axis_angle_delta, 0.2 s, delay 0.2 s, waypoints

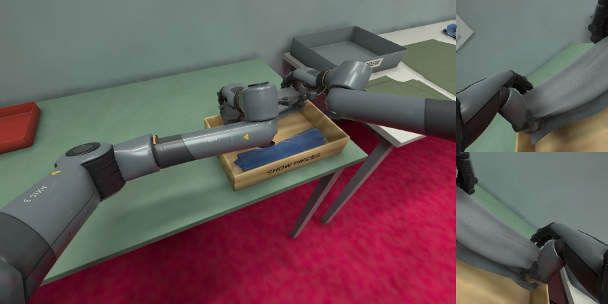R 744 -213 123, 32 15 -94, 86 36 35, 59, tips 16 10 123, 27 86 125, 6 85 125, -15 79 121. L 666 -22 122, 32 12 -94, -86 -37 -34, 59, tips 16 -7 124, 27 -83 124, 6 -83 125, -15 -76 121. Base. Head 0 49. Camera 129 0 534, 66 0 -75, 0 -100 0

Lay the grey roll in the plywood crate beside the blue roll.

right position: 0.0 -0.1 -0.6; rotation: 0.37 -0.93 0.04 1.2; gripper: 4.5; thumb: 0.2 1.1 -0.1; index: 0.0 -0.7 0.0; middle: 0.0 -0.5 -0.1; ring: 0.0 0.0 0.0
left position: 0.1 0.0 -0.6; rotation: 0.46 -0.89 0.00 1.1; gripper: 4.5; thumb: 0.2 -1.4 0.0; index: -0.1 0.7 0.0; middle: 0.0 0.6 -0.1; ring: 0.0 0.0 0.0
base: 0.0 0.0 0.0
head: 0.1 -0.1
